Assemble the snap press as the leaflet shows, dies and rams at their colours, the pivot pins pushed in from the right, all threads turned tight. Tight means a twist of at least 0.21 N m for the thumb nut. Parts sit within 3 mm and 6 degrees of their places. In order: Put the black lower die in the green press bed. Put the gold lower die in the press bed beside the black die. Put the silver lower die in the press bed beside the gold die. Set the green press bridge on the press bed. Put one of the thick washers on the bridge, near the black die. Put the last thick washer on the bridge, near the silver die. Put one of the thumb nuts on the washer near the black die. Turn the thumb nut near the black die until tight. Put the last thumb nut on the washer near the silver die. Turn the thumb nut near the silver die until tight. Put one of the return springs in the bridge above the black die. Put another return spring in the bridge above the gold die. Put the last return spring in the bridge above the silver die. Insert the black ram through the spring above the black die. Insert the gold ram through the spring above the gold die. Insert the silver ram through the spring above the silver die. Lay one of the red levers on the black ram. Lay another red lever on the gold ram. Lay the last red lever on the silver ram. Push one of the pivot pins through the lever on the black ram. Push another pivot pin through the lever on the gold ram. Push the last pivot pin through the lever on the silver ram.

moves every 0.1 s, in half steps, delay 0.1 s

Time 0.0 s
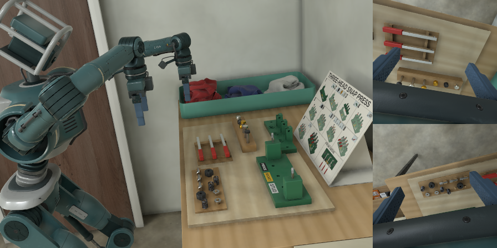C522 R453601528500600500497500600110e421559461 L485620621501600501496500600110e425579664

hold
R500496500 L500496500
R500484500e500484500 L500484500e500484500
R500466500e500466500 L500466500e500466500
R500452500e500454500 L500452500e500454500
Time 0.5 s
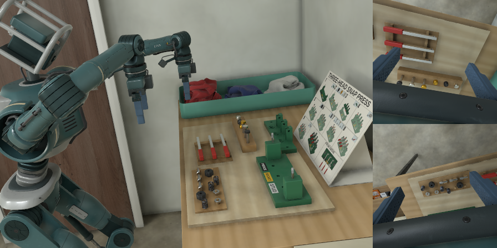C522 R453599528500600500497500600110e421557461 L485617621500600500496500600110e425578664

R500446500e499452503 L500446500e499452498
R500452500e498456501 L500450500e499454498
R500460500e500460500 L500460500e500460500
R500460500e502460499 L500460500e500460500
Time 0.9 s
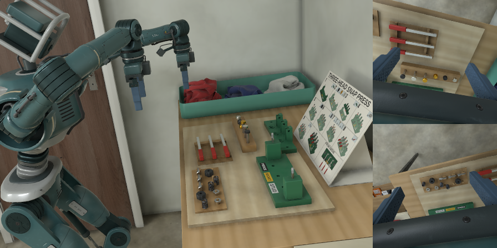C522 R453588528500600500497500600110e421548461 L485607621501600500496500600110e425568664

R500458500e500458500 L500460500e500458500
R500460500e500460500 L500460500e500460500
R500468500e502462499 L500468500e501464502
R500482500e501472497 L500482500e499474503
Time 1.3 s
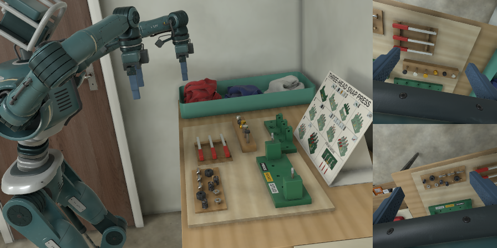C522 R453580528500600500497500600110e421539461 L485598621501600501496500600110e425559664

hold
hold
hold
hold
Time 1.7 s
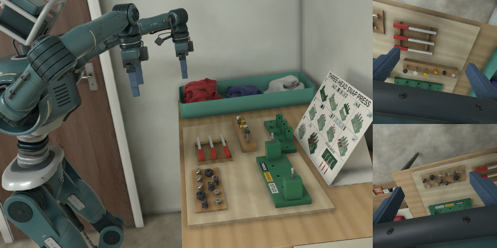C522 R453579528500600500497500600110e421536461 L485597621501600500496500600110e425556664

hold
L499500498
L499502494496498500500
L498502486491496500500
L497504475485492500500
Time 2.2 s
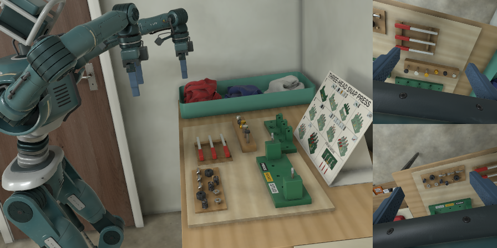C522 R453578528500600500497500600110e421536461 L485597620501600498495502600110e425556664

L495504465478490501500e498504505
L493504455473486503500e493506510
L491502447468482506500e493506510
L490498439459478507500e492510512
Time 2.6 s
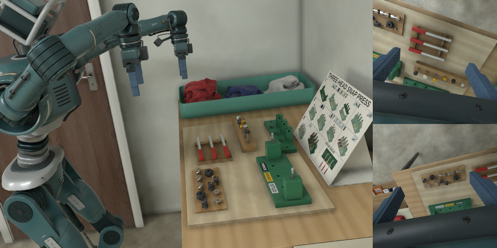C522 R453578528500600500497500600110e421535461 L483598610500598478484521596110e424558666

L486490431455474512500e490514516
L487480427450470516500e491516515
L487468423446466520500e490514516
L487456423442460526500e485516520
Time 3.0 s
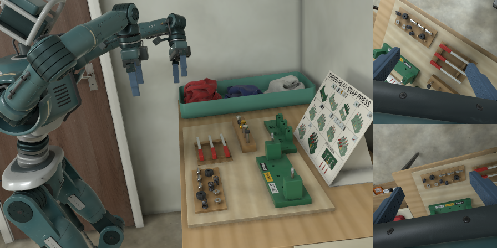C522 R453578528500600500497500600110e421535461 L481595597498586450465547581110e423560668

L488442426437456535500e487520519
L495430436434454543500e485520520
L502420446433452550500e481520522
L511412462431450560500e479520522
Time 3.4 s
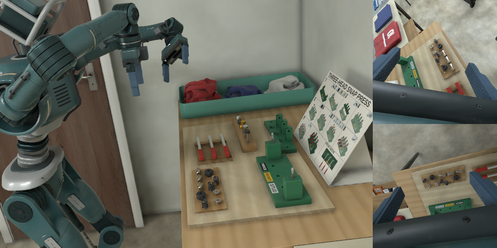C522 R453578528500600500497500600110e421536461 L479580581503549413425559531110e419565674

L522408477427448571500e478522523
L534410498425450578500e476524524
L546420519426452584500e477524522
L558432540423452592500e471522524
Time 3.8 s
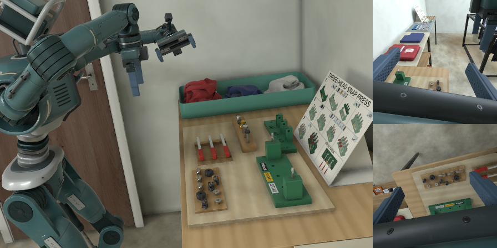C522 R453578528500600500497500600110e421535461 L485563578520510403403518482110e416568677

L563454557423454596500e472520521
L568476572422456604500
L565506580423458605500
L559538585423458607500
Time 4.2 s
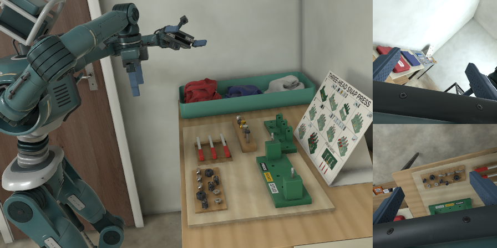C522 R453578528500600500497500600110e421535461 L500556594561485422441426468110e408573683

L544568588424458609500
L527592584426458608500
L508614575429458609500
L487624572434456607500e468508517
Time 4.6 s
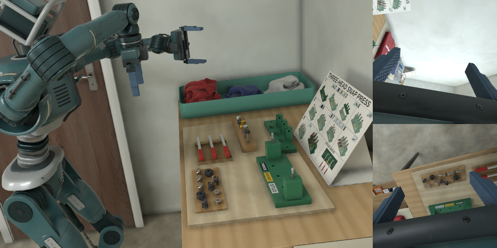C522 R453578528500600500497500600110e421535461 L506571610584505446510401506110e403575686

L472624579442450601500
L464608591453444590500
L459590602462438581500
L446578604468436574500
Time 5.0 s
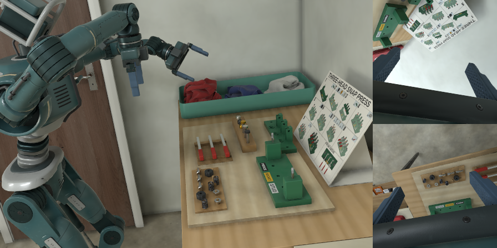C522 R453578528500600500497500600110e421536461 L500596628582547469556440556110e396576689

L435568598471436568500e469486514
L425558587475438562500
L418550577478440558500
L415544565481442555500
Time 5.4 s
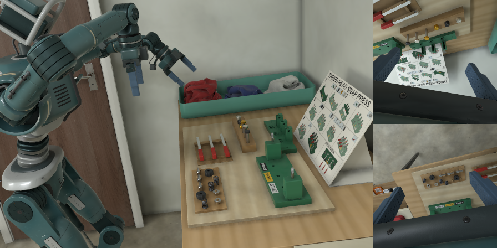C522 R453578528500600500497500600110e421535461 L483611649557581491537484592110e387574692

L416532556485446549500
L416524547489450544500
L419516539492456541500
L426510531494462536500
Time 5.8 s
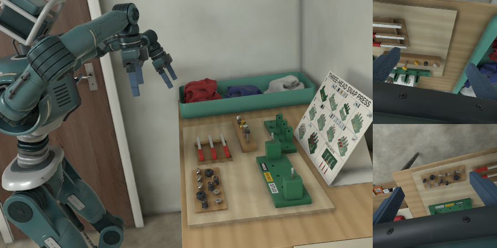C522 R453578528500600500497500600110e421535461 L466616658532595498506500600110e383574694

L433506526495466533500
L439504521496470530500
L450500516498476525500
L459498512500480520500
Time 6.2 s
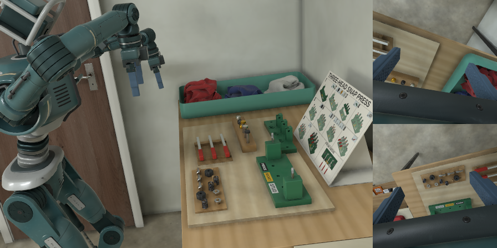C522 R453578528500600500497500600110e421535461 L451618664508600500479502598110e379573694

L469498510499484513500
L479500507500490509500
L489500505501496506500
L496500502
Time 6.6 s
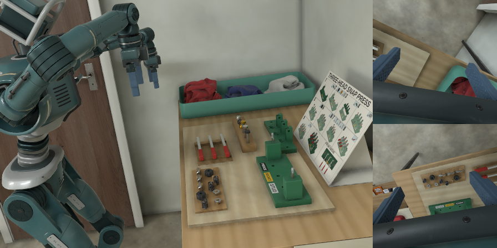C522 R452578528500600500497500600110e421535461 L446617665501600500471500596110e378573695

hold
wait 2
B505496497
B513490492
B522484486
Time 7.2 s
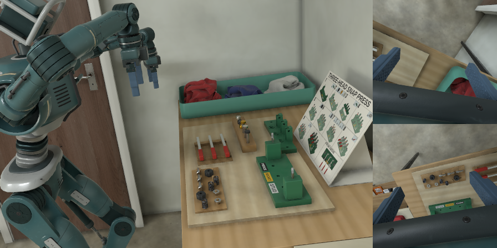C522 R453578527500600500497500600110e422535460 L447617665500600500472500596110e379573694

B529478481
B536473477
B541468474
L501500497 B545466471
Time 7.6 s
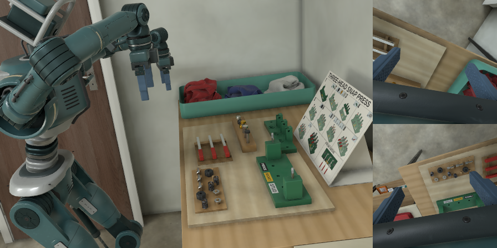C522 R465578511500600500503500600110e431535443 L467617649500600500478500598110e405573680

B547464470
B547463469
B546463470
B544466471
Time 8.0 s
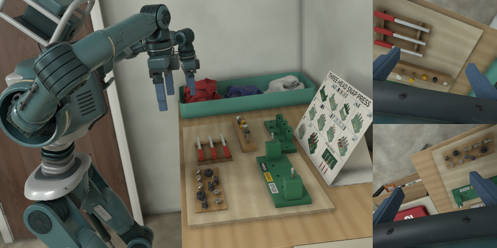C522 R479578489500600500511500599110e438535427 L492617626500600500486500599110e428573665

B539470475
B535474478
B527479482
B520485487
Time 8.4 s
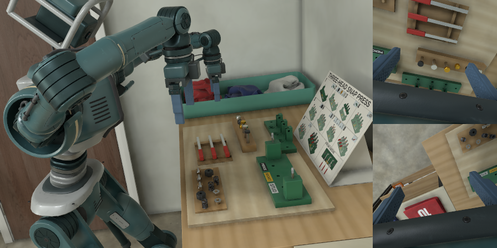C522 R490579466500600500519500598110e445535408 L514617602500600500493500600110e454573646

B512491492
hold
hold
hold
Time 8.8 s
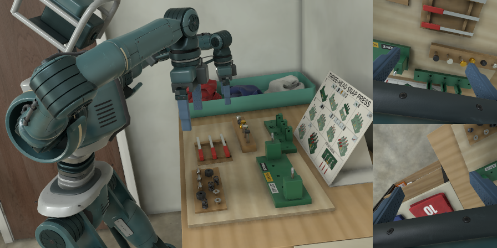C522 R494579458500600501521500598110e447535401 L521617593500600500496500600110e462573638

hold
hold
hold
hold
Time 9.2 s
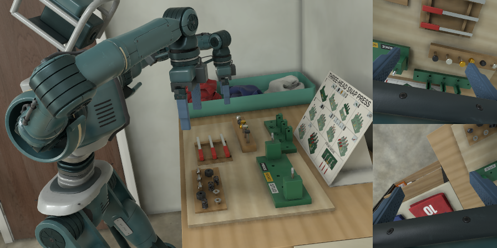C522 R493578459500600500521500598110e447535401 L521617594500600500496500600110e462573639

R498500490 L503506512500500500460
R494500476 L507516525500500500460
R486500456 L515532548500500500460
R482500440 L521544570500500500460
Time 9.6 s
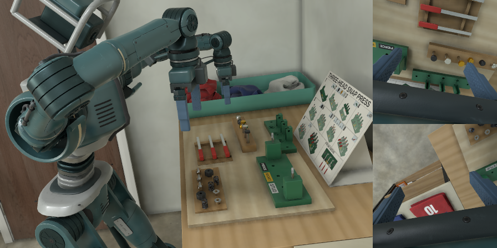C522 R493578456500600500521500598110e445536400 L522619596500600500496500600100e461573639

R480500428 L525552585500498500460
R479500424e450522463 L528556591499498498460
R480500426e449520466 L528560595499500498463
R480500432 L529560597502500499500
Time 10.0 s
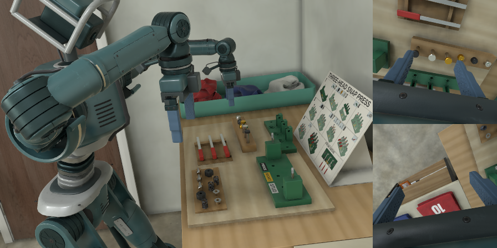C522 R488578440500600501521499598110e433542390 L527631615500600500495500600060e457574641

R484500450 L528560595
R490500467 L530560594
L529560592
R500498496 L526560587499498498500
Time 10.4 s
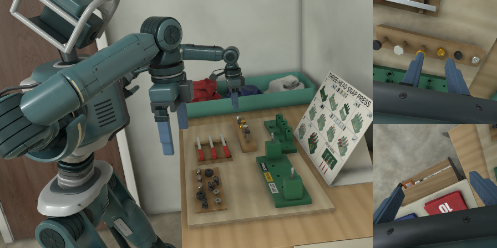C522 R485579431500600501521499598110e429545387 L532642633499600500496500600036e459576640

L522562567
L515560544
L509550520
L504538509
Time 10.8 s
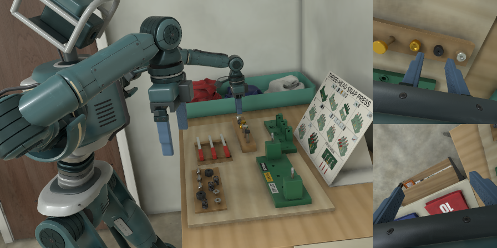C522 R485578430500600500521500598110e428545387 L537656649500600500495500600036e466581636

L503520501
hold
hold
hold
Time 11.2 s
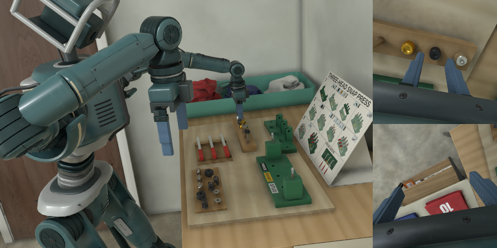C522 R485578430500600500521500598110e428545387 L537660649500600500495500600036e467582636

L498506501502500499500
L497516499
L497526499
L500530500
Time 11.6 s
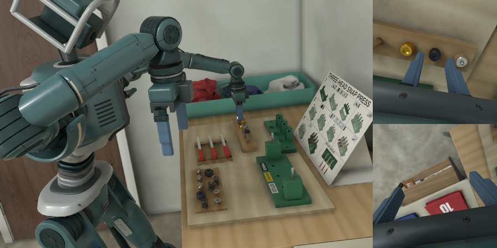C522 R485578430500600500521500598110e428545387 L537662649500600501495499600036e467582636

L500526500
L500520500
hold
hold
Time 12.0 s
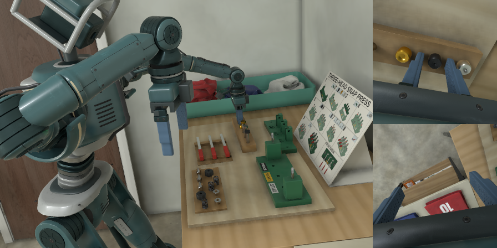C522 R485578430500600500521500598110e428545387 L537667649500600500495500600036e469584635

L500500500
L500500500500500500464
hold
hold
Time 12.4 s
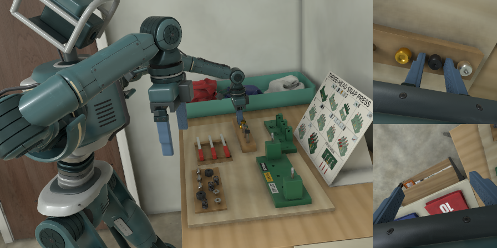C522 R485578430500600500521500598110e428545387 L537668649500600500495500600023e469584635

hold
hold
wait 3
L500488500
L501470497
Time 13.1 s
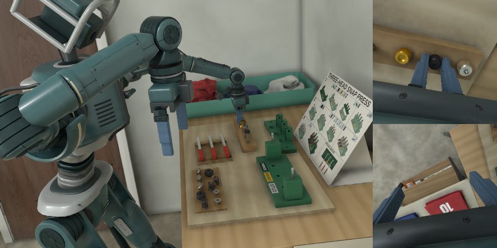C522 R485578430500600500521500598110e428545387 L537667649500600501495499600020e468584635

L503444488500496500500
L506428471500490500500
L509428443501478502500
L515442416501468502500e503480501
